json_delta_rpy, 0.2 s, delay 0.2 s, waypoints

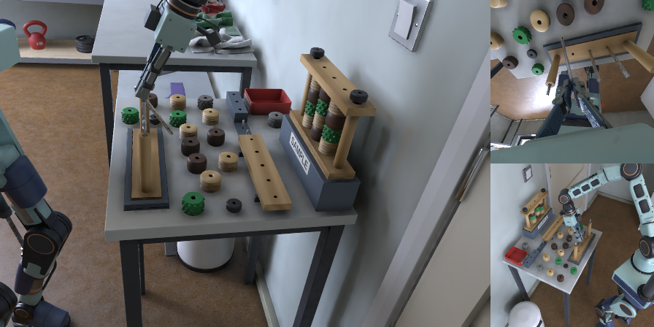R 409 116 162, -40 -6 -92, 41 -91 -11, 7. Camera 726 -631 541, -9 82 -57, 98 19 11

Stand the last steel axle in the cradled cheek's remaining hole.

{"arm": {"position": {"x": 8.3, "y": 4.1, "z": 10.3}, "rotation": {"roll": -17.8, "pitch": 23.8, "yaw": -8.4}, "grip": 0.00}}
